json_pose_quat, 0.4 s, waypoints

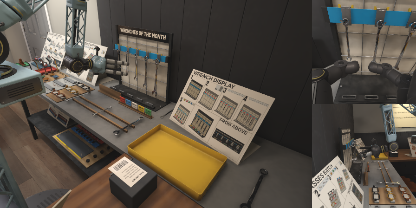R 708 27 1058, 96 -15 -23, -15 -99 0, 18, tips 0 -22 158, 30 123 159, 0 19 160, -30 125 157. Camera -171 -827 1437, 75 46 -48, 53 -84 3
{"arm": {"position": [0.708, 0.027, 1.058], "rotation": [0.047, 0.781, -0.060, 0.620], "gripper": 0.018, "thumb": [0.000, -0.022, 0.158], "index": [0.030, 0.123, 0.159], "middle": [0.000, 0.019, 0.160], "ring": [-0.030, 0.125, 0.157]}}

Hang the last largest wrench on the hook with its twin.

{"arm": {"position": [0.637, -0.079, 1.032], "rotation": [0.029, 0.902, -0.061, 0.426], "thumb": [0.000, -0.022, 0.157], "index": [0.030, 0.126, 0.156], "ring": [-0.030, 0.124, 0.157]}}
